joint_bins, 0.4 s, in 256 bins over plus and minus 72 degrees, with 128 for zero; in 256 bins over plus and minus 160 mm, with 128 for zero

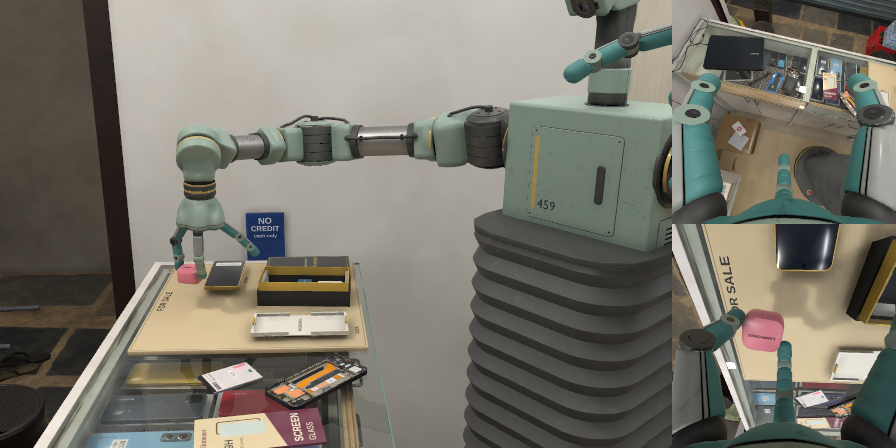R joints 78 64 -72 74 -139 116 36, 507 -532 92, 1 -5 -100, -40 91 -5, 104, tips 0 -57 150, 98 56 127, -9 6 148. L joints 112 65 -57 110 -116 109 -65, 475 297 471, 68 -34 -65, -4 -90 43, 142, tips 0 82 147, 71 -41 147, -71 -41 147. Torso joints 417. Base. Camera 1065 596 552, -59 -75 -29, -78 62 0

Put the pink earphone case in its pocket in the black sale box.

131 137 121 145 132 126 89 160 128 128 128 128 128 128 128 128 128 128 128 128 128 128 128 128 255 128 128 128 128 128 128 128 128 128 128 128 128 128
